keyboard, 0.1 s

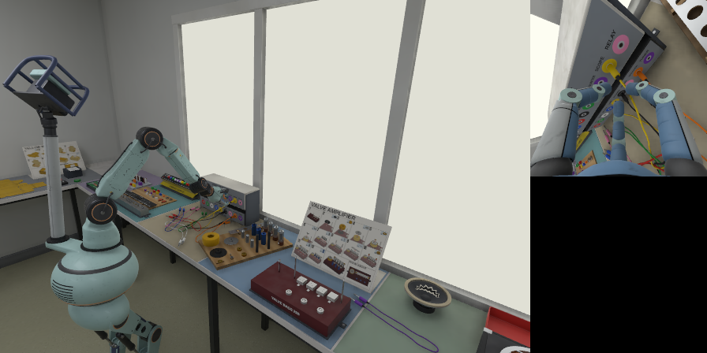R -224 680 1609, 46 60 65, -40 80 -45, 26, tips 0 -21 147, 17 10 146, -19 11 147. Base. Camera 857, 1 31 95, 100 -2 0

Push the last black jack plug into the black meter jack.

> a18 f4 s12 k3 q2 j1 x1
